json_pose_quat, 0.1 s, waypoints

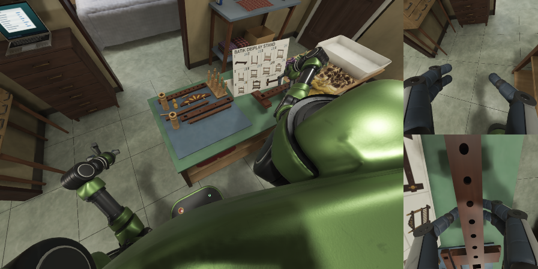R 482 -800 126, -4 0 -100, -100 -2 4, 33, tips 0 -25 144, 12 25 146, -12 25 146. L 523 315 93, 65 33 -68, 16 -94 -30, 67, tips 0 42 146, 12 -42 147, -12 -42 147. Base. Head -26 61. Camera 92 -32 745, 43 -21 -88, -43 -90 0
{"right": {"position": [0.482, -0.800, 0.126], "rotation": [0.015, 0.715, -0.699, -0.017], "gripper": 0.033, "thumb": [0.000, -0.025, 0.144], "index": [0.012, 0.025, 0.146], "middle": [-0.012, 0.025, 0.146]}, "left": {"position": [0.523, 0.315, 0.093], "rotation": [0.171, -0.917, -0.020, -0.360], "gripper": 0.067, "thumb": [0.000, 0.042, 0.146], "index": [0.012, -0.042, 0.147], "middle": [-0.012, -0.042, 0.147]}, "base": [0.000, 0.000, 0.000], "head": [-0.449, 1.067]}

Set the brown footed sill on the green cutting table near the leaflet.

{"right": {"position": [0.482, -0.800, 0.081], "gripper": 0.019, "thumb": [0.000, 0.007, 0.130], "index": [0.012, -0.004, 0.134], "middle": [-0.012, -0.004, 0.134]}, "left": {"position": [0.523, 0.315, 0.047], "rotation": [0.171, -0.917, -0.021, -0.360], "thumb": [0.000, 0.043, 0.146]}, "head": [-0.447, 1.067]}
